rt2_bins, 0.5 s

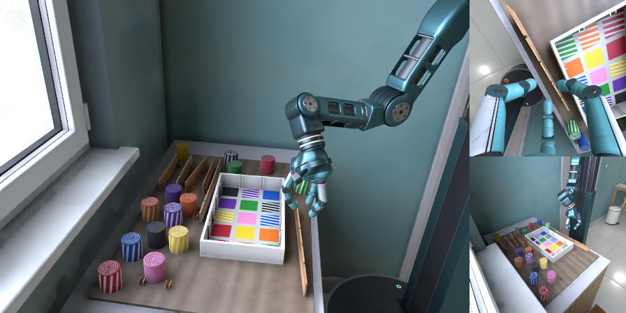R 443 228 151, 4 0 -100, 49 -87 2, 38, tips 0 -31 152, 22 13 152, -22 13 152. Base. Camera 603 1048 707, 2 -89 -46, -100 -4 3

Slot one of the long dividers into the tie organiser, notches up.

0 126 130 128 128 128 125 198 128 128 129 128 128 129 128 128 129 128 128 128
